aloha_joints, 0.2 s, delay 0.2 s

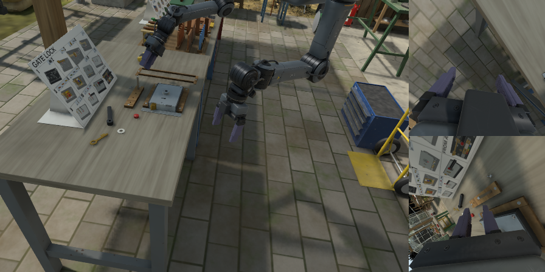R joints -11 27 3 99 -38 -32 -59, 491 -320 133, 64 23 -73, -69 -24 -68, 28. L joints -5 0 1 106 2 -92 -3, 441 253 144, 18 0 -98, 0 -100 0, 94. Torso joints 664. Base. Camera 970 837 761, -46 -61 -64, -84 54 10
[-0.080, -0.004, 0.014, 1.855, 0.036, -1.598, -0.050, 1.00, -0.185, 0.478, 0.055, 1.720, -0.671, -0.563, -1.031, 0.30, 0.664, 0.000, 0.000, 0.000]

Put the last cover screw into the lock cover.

[-0.079, -0.005, 0.015, 1.854, 0.036, -1.598, -0.051, 1.00, 0.016, 0.362, 0.158, 1.591, -0.975, -0.856, -0.492, 0.30, 0.664, 0.000, 0.000, 0.000]
